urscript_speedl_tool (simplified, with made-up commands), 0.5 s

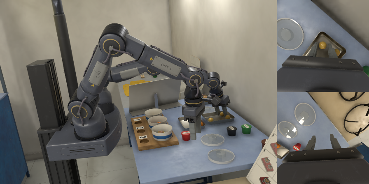R 170 481 953, 1 100 1, -50 1 -87, 49. L 398 599 1391, 24 95 20, 64 0 -77, 34. Base. Camera 1472, -3 29 96, 99 11 0

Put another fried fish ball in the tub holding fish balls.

right: speedl(in_tool([0.000, 0.000, 0.000, 0.00, 0.00, 0.00]), a=5)
right: rq_move(141)
left: speedl(in_tool([0.001, -0.010, -0.033, 0.00, -0.02, -0.04]), a=5)
left: rq_move(203)
set_base([0.000, 0.000, 0.000])
